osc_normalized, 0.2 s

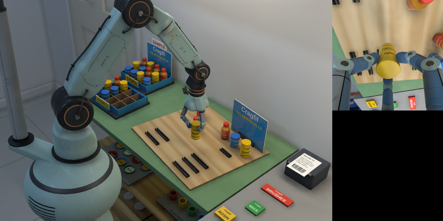R 375 -277 134, 1 -1 -100, 43 -90 1, 32, tips 0 -23 146, 21 12 146, -21 13 146. Base. Camera -823 -794 1064, 73 40 -55, 48 -88 0

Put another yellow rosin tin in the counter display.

[0.066, 0.285, 0.005, 0.000, 0.000, 0.000, 0.75, 0.000, 0.000, 0.000, 0.000, 0.000, 0.000, 0.000, 0.000, 0.000, 0.000, 0.000, 0.000]
